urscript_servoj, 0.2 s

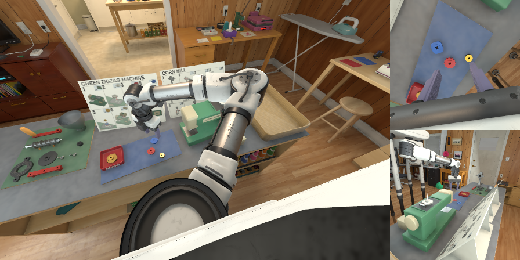R joints 50 103 -96 121 -81 78 -68, 649 71 158, 0 0 -100, -68 -74 0, 56. Torso joints 649. Base. Camera 241 -21 672, 57 -17 -80, -29 -96 0
servoj([0.8773, 1.8033, -1.6714, 2.1151, -1.4220, 1.3668, -1.1869])
rq_move(125)
set_torso([0.649])
set_base([0.000, 0.000, 0.0000])

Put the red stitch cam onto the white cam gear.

servoj([0.7877, 1.7475, -1.7604, 2.1107, -1.5148, 1.3113, -1.1329])
